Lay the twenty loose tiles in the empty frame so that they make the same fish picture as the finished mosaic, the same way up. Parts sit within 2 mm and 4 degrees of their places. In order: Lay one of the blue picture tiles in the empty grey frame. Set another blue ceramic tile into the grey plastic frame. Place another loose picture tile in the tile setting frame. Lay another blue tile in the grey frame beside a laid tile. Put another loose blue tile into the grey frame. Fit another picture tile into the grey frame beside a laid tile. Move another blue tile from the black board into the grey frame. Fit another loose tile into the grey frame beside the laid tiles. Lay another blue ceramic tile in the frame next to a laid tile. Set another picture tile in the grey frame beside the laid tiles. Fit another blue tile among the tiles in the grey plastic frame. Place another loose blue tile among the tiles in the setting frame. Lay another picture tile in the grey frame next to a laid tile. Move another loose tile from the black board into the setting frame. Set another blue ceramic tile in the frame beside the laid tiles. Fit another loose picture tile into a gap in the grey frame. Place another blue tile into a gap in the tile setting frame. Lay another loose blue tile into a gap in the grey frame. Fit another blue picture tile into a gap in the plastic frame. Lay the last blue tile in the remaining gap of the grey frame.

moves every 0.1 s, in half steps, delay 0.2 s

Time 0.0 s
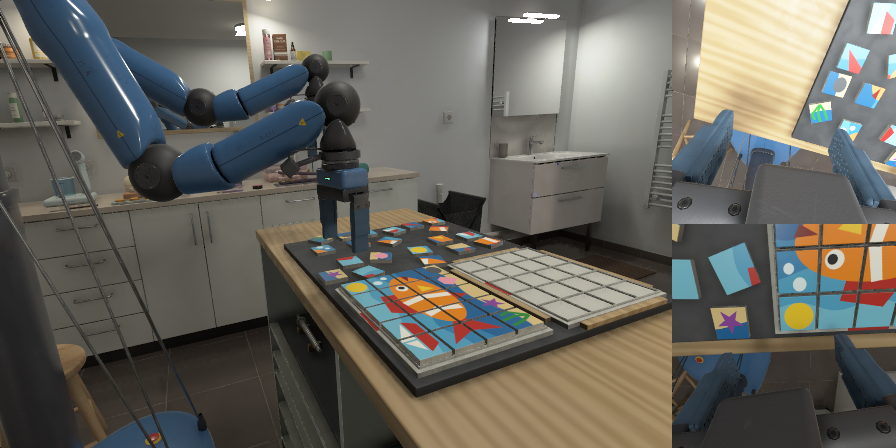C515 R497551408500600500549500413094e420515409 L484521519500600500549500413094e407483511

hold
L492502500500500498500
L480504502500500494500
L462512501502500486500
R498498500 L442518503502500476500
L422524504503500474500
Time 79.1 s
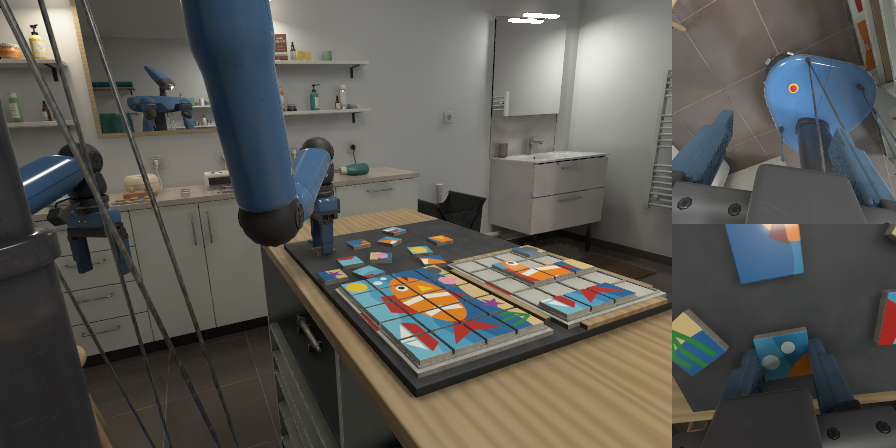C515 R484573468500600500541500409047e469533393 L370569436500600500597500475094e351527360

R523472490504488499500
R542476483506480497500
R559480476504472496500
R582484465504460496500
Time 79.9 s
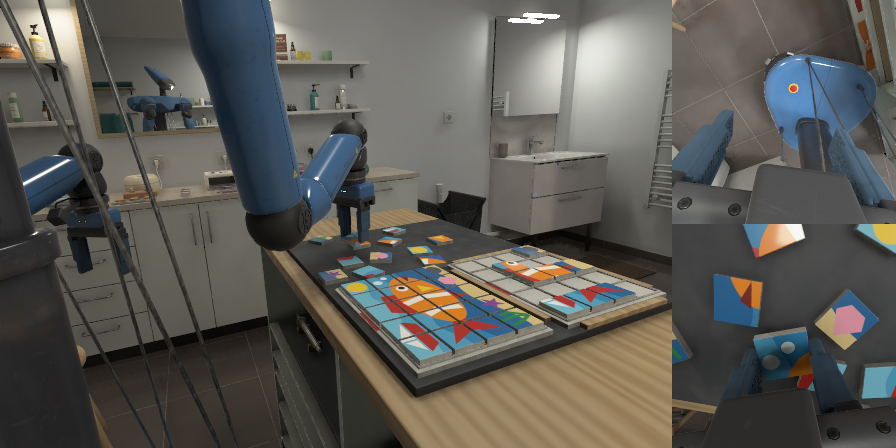C515 R509565458502600507575503434047e473534388 L370569436500600500597500475094e351527360

R607500456496448496500
R607500456496448496500
R607498456499446496500
R607500456499446496500
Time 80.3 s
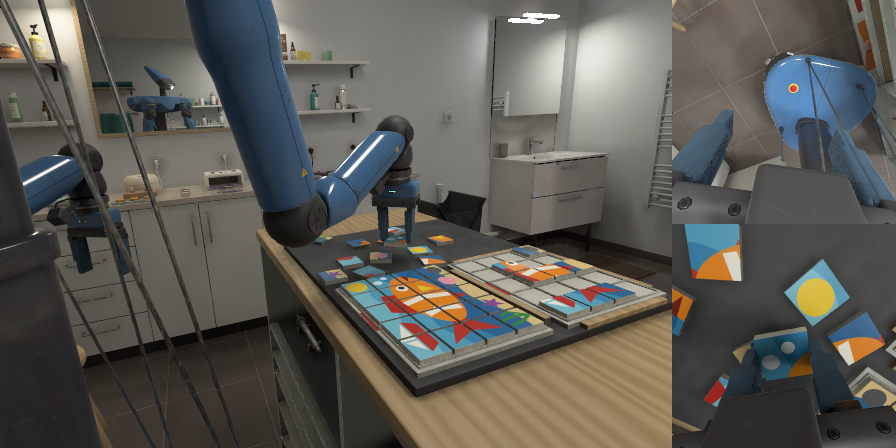C515 R533564449502600506595500469047e481532390 L370569436500600500597500475094e351526360

R607500456500448494500
R605498458502448493500
R601500459502450493500
R585504465500460494500
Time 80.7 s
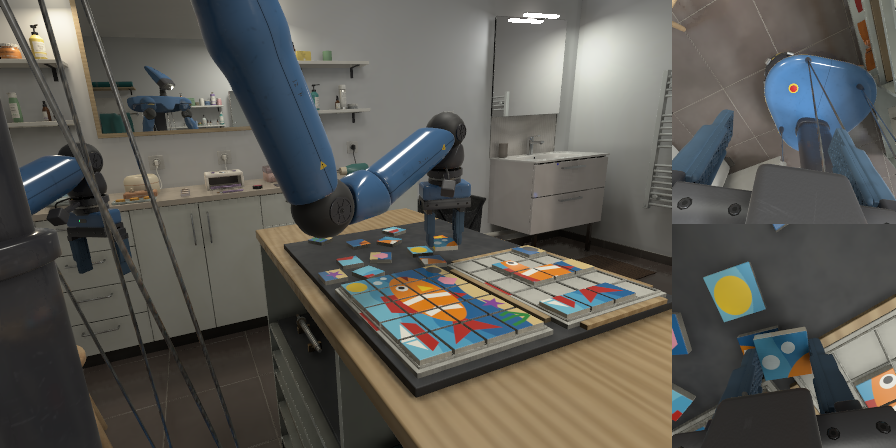C515 R556564439502600507600497509047e492529391 L370569436500600500597500475094e351526360

R565506473500468494500
R545508483500478497500
R524508491500488497500
R510504496500494497500
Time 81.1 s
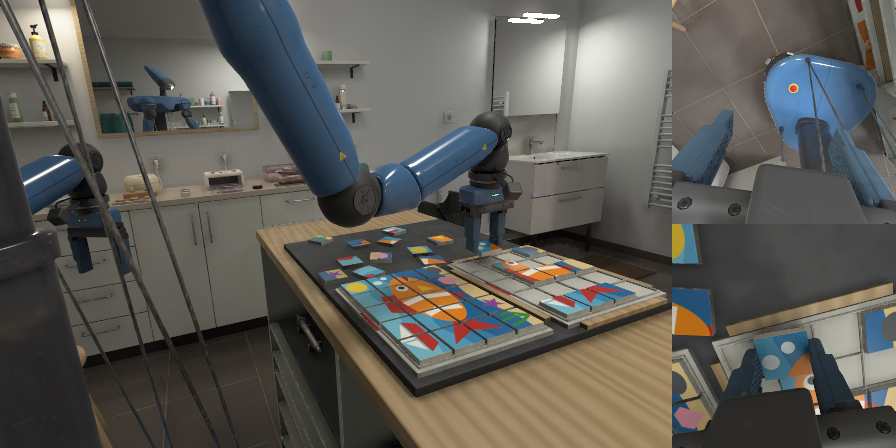C515 R571566433503600509594494533047e501526391 L370569436500600500597500475094e351526360

hold
hold
R500508500
R500516500
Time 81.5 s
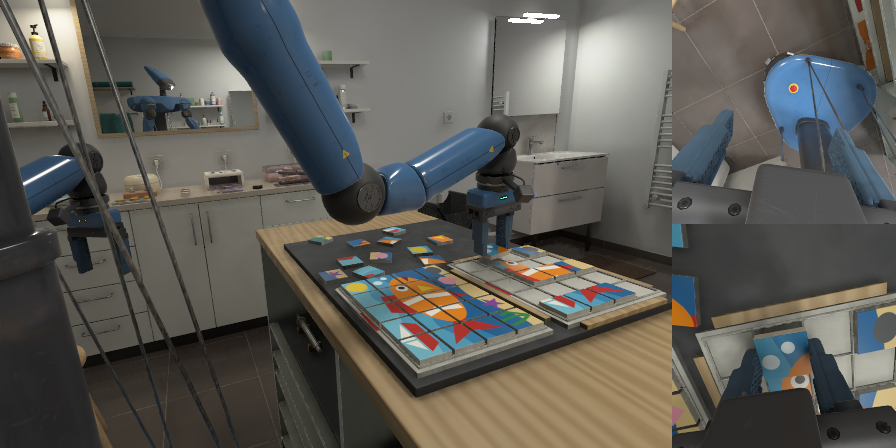C515 R572567433504600509593493536047e501526391 L370569436500600500597500475094e351526360

R500516500
R499512499
R499506496
R497504494499500501500
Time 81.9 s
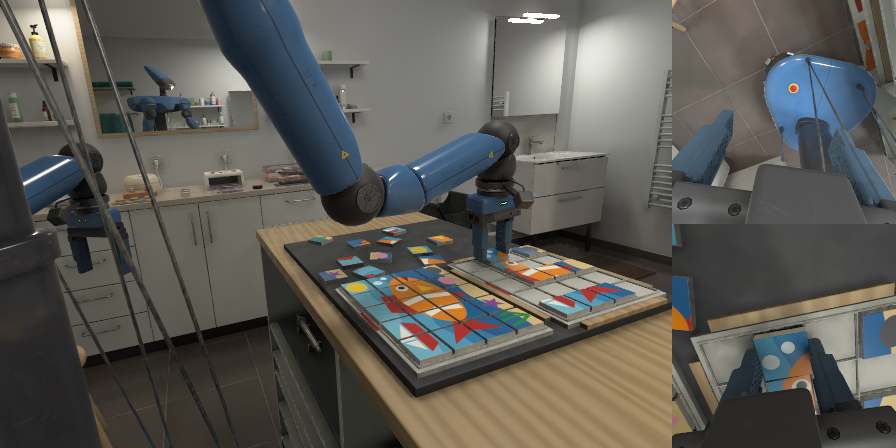C515 R572570433504600509593493536047e501526391 L370569436500600500597500475094e351527360

R497504497491500505500
R500506500483500508510
R500504500487500507509
R500502500
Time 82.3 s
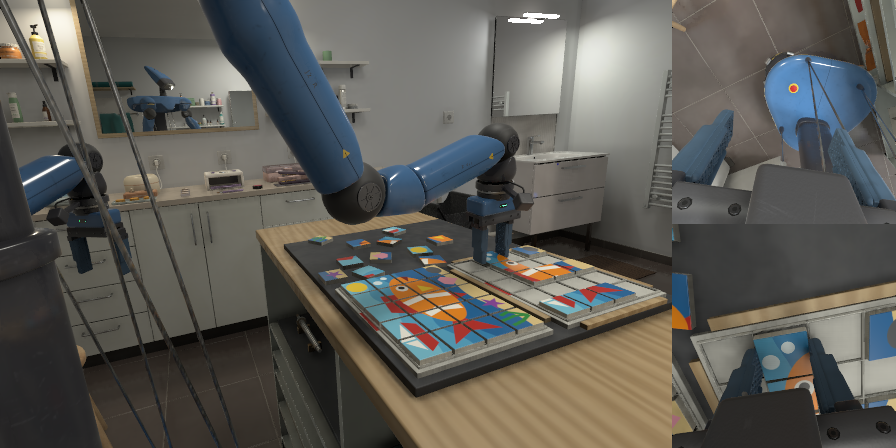C515 R572571432501600502593499536047e503524393 L370569436500600500597500475094e351526360

hold
R500500500500500500500
hold
R500498500
